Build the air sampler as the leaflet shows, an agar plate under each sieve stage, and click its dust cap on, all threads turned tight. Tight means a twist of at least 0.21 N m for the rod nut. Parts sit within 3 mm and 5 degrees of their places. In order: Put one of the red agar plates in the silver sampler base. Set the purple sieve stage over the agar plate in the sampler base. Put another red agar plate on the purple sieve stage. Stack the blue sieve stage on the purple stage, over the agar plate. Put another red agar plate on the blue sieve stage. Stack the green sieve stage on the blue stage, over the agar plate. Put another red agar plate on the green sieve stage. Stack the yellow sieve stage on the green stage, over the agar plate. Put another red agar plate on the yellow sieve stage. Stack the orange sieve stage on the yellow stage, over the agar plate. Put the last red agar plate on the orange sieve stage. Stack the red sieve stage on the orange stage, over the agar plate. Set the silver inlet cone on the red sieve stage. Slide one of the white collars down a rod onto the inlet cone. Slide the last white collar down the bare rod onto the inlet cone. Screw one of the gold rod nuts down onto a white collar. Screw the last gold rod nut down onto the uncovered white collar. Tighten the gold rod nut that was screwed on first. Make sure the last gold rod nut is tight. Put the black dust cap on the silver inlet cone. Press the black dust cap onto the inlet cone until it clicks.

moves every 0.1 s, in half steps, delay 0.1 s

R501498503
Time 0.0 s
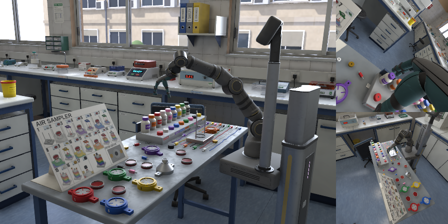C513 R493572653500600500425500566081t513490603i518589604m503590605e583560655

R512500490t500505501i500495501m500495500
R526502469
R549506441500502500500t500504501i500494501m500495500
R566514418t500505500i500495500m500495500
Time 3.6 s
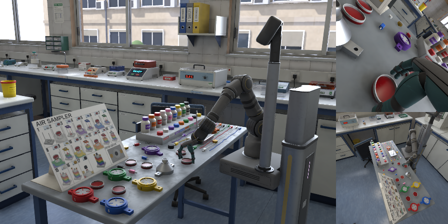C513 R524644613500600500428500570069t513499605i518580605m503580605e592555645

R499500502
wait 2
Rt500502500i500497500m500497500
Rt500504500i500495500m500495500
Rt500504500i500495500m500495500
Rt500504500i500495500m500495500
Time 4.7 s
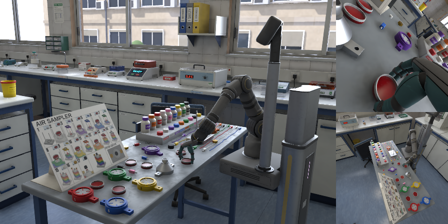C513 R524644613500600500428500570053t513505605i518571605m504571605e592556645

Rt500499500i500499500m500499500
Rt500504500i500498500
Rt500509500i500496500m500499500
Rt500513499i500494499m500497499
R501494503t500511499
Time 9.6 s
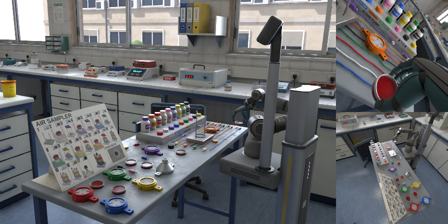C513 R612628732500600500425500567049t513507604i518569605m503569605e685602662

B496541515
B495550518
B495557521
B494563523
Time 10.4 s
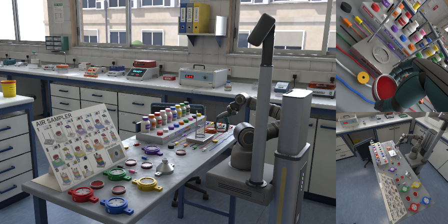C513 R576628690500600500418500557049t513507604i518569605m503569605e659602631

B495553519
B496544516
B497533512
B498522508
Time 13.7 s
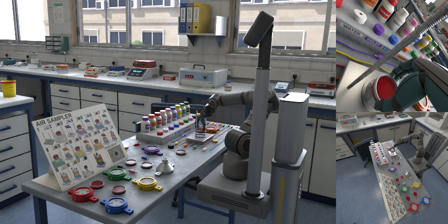C513 R549631699500600500450500587049t513507605i517569605m504569605e621572625

R498532499
R498522499
R500514500
R497510501
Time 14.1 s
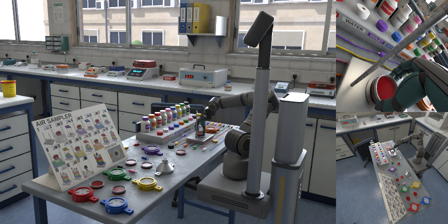C513 R549636699500600500450500587049t512507604i517569605m504569605e620572626

R497506501
hold
R500500500
Rt501512499
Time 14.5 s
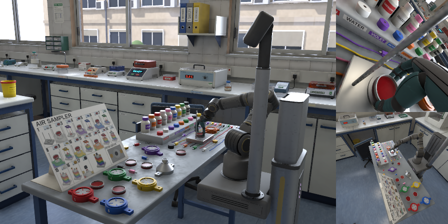C513 R549637699500600500450500587049t512507604i517569605m504569605e620572626

hold
Rt501509500i500495500m500497500
Rt500503500i500498500m500499500
R500502500t500499500i500501500m500501500
Rt500499500i500501500m500501500
R499500502t500498500i500502500m500502500
R497498501t500498500i500503500m500503500
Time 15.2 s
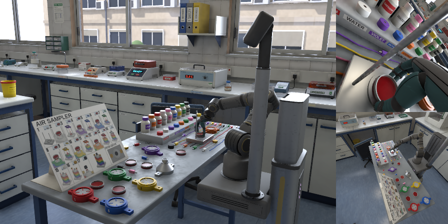C513 R549637699500600500450500587052t512505604i517570605m504570605e620572626

R497496501t500495500i500507500m500508500
R498492499t500490500i500511500m500512500
R500486500t501486499i500514500m500515500
R500474500i500511499m500512500
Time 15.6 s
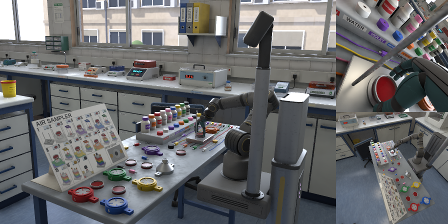C513 R549636699500600500450500587070t512497605i517580606m504580605e620572625

R497458501i500507499
R497424501e505496491
R497390501500498500500e503496491
R498366499500492500500e502498494
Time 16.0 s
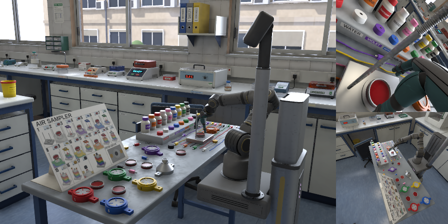C513 R549627699500600500450500587081t513489603i517588604m504589605e621571624

R493360495500482500500e495498502
R473368480500464500500e491504518
R448384462500448500500e482508532
R420414439500436500500e474512542
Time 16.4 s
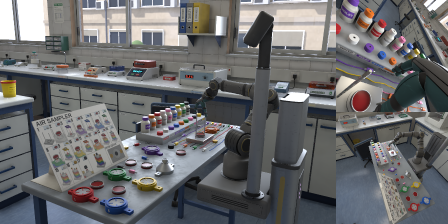C513 R547605698500600500441500581081t513489603i517588605m504589605e620571624

R401444426498434499500e465510545
R390472416498432499500e460510547
R386490414500434500500e453512549
R385504412500434500500e446514550
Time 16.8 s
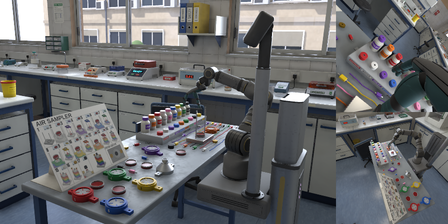C513 R528592683500600500411500546081t513489603i517588605m504589605e613573634

R385512412500434500500e437516552
R386522414499432502500
R388530415499432502500
R391544418499434502500
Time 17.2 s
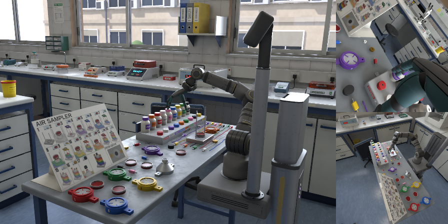C513 R510594669500600500401500511081t513489603i517588605m504589605e604575641

R397556420500434500500
R405576427500434500500e408550543
R417592436500432500500
R434612448500434500500e423560532
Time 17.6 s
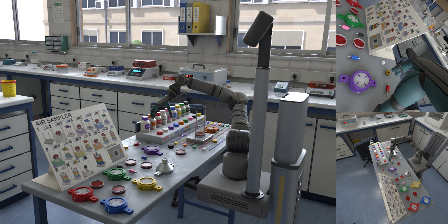C513 R491604655500600500405500469081t513489603i517588605m504589605e588581649

R450622461500436500500e434546519
R470614476499444502500e452530508
R485594488499454502500e465518502
R495558496499472502500e478508501
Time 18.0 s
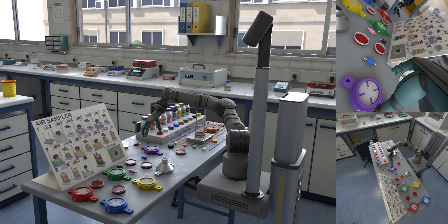C513 R481625647501600500425501434081t513489603i517588605m504589605e575590654

hold
hold
hold
R501498503
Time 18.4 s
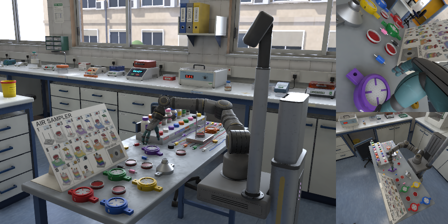C513 R480632646500600500433500426081t513489603i517588605m504589605e572591654

hold
R501498503
R503498503
hold
R502498501
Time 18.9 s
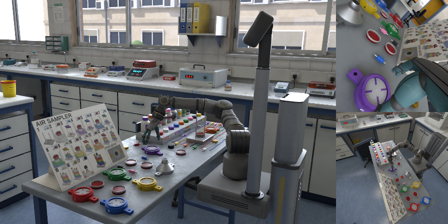C513 R481632647500600500433500426081t513489603i517588605m504589605e573591654

hold
hold
R500514500e498496499
R500530500500498500500e499494497
R500544500
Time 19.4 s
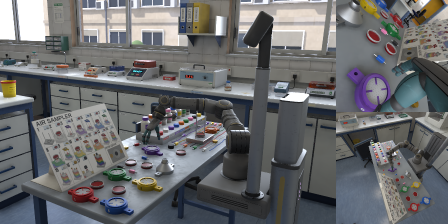C513 R481632647500600500433500426081t513489603i517588605m504589605e573591654

R501548498
R500540500
R500528500
R500514500
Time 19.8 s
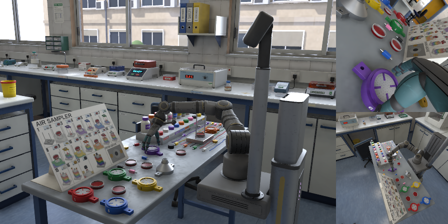C513 R481640647500600500434500425081t513489603i517588605m504589605e573592654

hold
hold
Ri501501500
hold
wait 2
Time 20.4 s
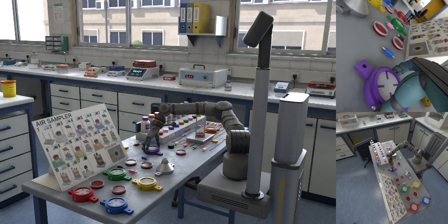C513 R481642647500600500434500425081t513489603i518590604m504589605e573593654

R498500499
R499500497i499500500
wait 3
Rt500508501i500497501m500498500
Rt500510502i500495502m500495500
